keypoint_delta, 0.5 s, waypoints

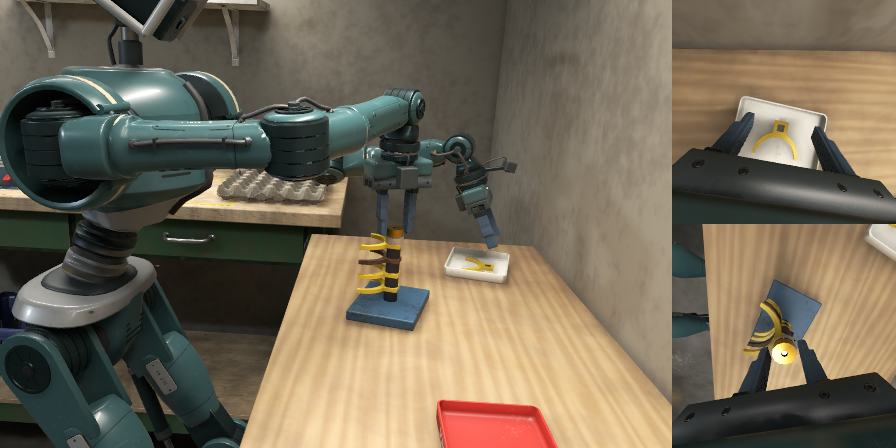R 116 282 1021, 1 100 0, 94 -1 34, 38. L 359 362 1259, 41 90 -13, -30 0 -95, 80. Base. Camera 441, 1 27 96, 100 -4 0

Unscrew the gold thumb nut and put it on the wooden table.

R501500500510500560486501441 L500500500499500500501500500 B500500500
